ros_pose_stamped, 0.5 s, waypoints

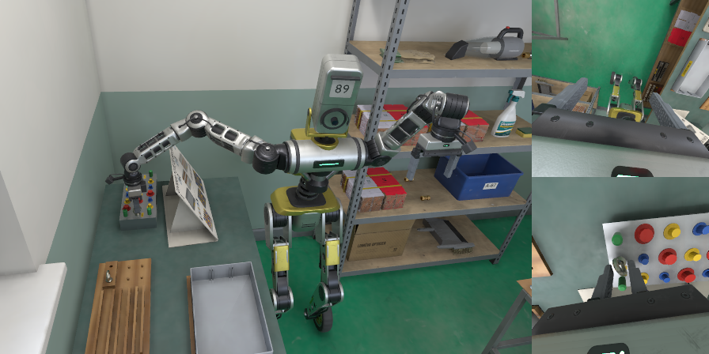R -58 -704 95, 0 0 -100, -99 -13 0, 26. L 437 160 518, 0 0 -100, 0 -100 0, 110. Base. Camera 1256 -537 1109, -80 21 -56, 21 97 7
right_pose: {position: {x: -0.0580, y: -0.7043, z: 0.0952}, orientation: {x: -0.753, y: 0.658, z: -0.001, w: 0.001}}
right_gripper: {position: 0.0265}
left_pose: {position: {x: 0.4370, y: 0.1604, z: 0.5176}, orientation: {x: -1.000, y: 0.000, z: 0.000, w: 0.000}}
left_gripper: {position: 0.1100}
base: {forward: 0.0000, left: 0.0000, turn_left: 0.000}

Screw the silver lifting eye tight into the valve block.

right_pose: {position: {x: -0.0581, y: -0.7044, z: 0.0948}, orientation: {x: -0.654, y: 0.756, z: 0.000, w: 0.001}}
right_gripper: {position: 0.0005}
base: {forward: 0.0006, left: 0.0000, turn_left: 0.000}
